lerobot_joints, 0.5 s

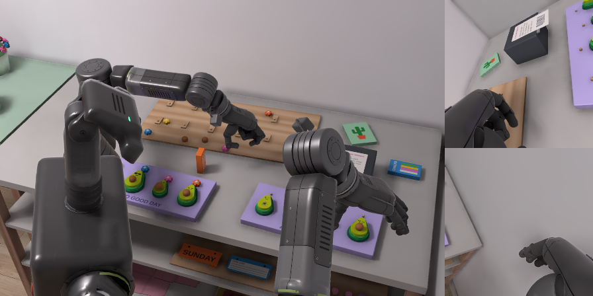R joints 122 40 -69 97 -100 103 -126, 519 -176 328, 0 0 -100, 100 0 0, 96, tips 15 -12 123, 21 106 124, 4 106 125, -13 107 122, -28 104 102. L joints 123 89 -110 123 71 -62 36, 449 384 75, 0 0 -100, -100 4 0, 15, tips 18 -26 107, 17 -68 108, 6 -43 74, -10 -40 66, -22 -39 59. Torso joints 180. Base. Camera 173 -760 1034, 14 76 -63, 98 -21 -3
{"right_j1.pos": 121.8, "right_j2.pos": 39.8, "right_j3.pos": -68.5, "right_j4.pos": 96.7, "right_j5.pos": -100.1, "right_j6.pos": 102.9, "right_j7.pos": -126.4, "right_grip.pos": 100, "right_thumb_x.pos": 14.9, "right_thumb_y.pos": -12.0, "right_thumb_z.pos": 123.1, "right_index_x.pos": 21.1, "right_index_y.pos": 105.6, "right_index_z.pos": 124.2, "right_middle_x.pos": 3.9, "right_middle_y.pos": 106.3, "right_middle_z.pos": 125.3, "right_ring_x.pos": -12.5, "right_ring_y.pos": 106.7, "right_ring_z.pos": 121.6, "right_little_x.pos": -28.2, "right_little_y.pos": 104.4, "right_little_z.pos": 102.2, "left_j1.pos": 123.0, "left_j2.pos": 89.5, "left_j3.pos": -109.6, "left_j4.pos": 122.8, "left_j5.pos": 71.4, "left_j6.pos": -61.9, "left_j7.pos": 35.9, "left_grip.pos": 16, "left_thumb_x.pos": 17.5, "left_thumb_y.pos": -25.7, "left_thumb_z.pos": 106.6, "left_index_x.pos": 17.1, "left_index_y.pos": -68.2, "left_index_z.pos": 107.6, "left_middle_x.pos": 6.4, "left_middle_y.pos": -43.3, "left_middle_z.pos": 74.2, "left_ring_x.pos": -9.7, "left_ring_y.pos": -40.0, "left_ring_z.pos": 66.0, "left_little_x.pos": -21.7, "left_little_y.pos": -39.3, "left_little_z.pos": 59.4, "t1.pos": 180.2, "forward.pos": 0.0, "left.pos": 0.0, "turn_left.pos": 0.0}

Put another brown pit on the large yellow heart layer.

{"right_j1.pos": 121.7, "right_j2.pos": 39.7, "right_j3.pos": -68.6, "right_j4.pos": 96.6, "right_j5.pos": -100.2, "right_j6.pos": 102.9, "right_j7.pos": -126.4, "right_grip.pos": 100, "right_thumb_x.pos": 14.9, "right_thumb_y.pos": -12.0, "right_thumb_z.pos": 123.1, "right_index_x.pos": 21.1, "right_index_y.pos": 105.6, "right_index_z.pos": 124.3, "right_middle_x.pos": 3.9, "right_middle_y.pos": 106.3, "right_middle_z.pos": 125.3, "right_ring_x.pos": -12.6, "right_ring_y.pos": 106.7, "right_ring_z.pos": 121.6, "right_little_x.pos": -28.2, "right_little_y.pos": 104.3, "right_little_z.pos": 102.2, "left_j1.pos": 128.3, "left_j2.pos": 108.9, "left_j3.pos": -108.0, "left_j4.pos": 118.1, "left_j5.pos": 80.9, "left_j6.pos": -66.0, "left_j7.pos": 8.6, "left_grip.pos": 16, "left_thumb_x.pos": 17.4, "left_thumb_y.pos": -25.5, "left_thumb_z.pos": 106.6, "left_index_x.pos": 17.1, "left_index_y.pos": -68.3, "left_index_z.pos": 107.5, "left_middle_x.pos": 6.3, "left_middle_y.pos": -43.5, "left_middle_z.pos": 73.6, "left_ring_x.pos": -9.7, "left_ring_y.pos": -40.0, "left_ring_z.pos": 65.8, "left_little_x.pos": -21.5, "left_little_y.pos": -39.3, "left_little_z.pos": 59.5, "t1.pos": 180.6, "forward.pos": 0.0, "left.pos": 0.0, "turn_left.pos": 0.0}
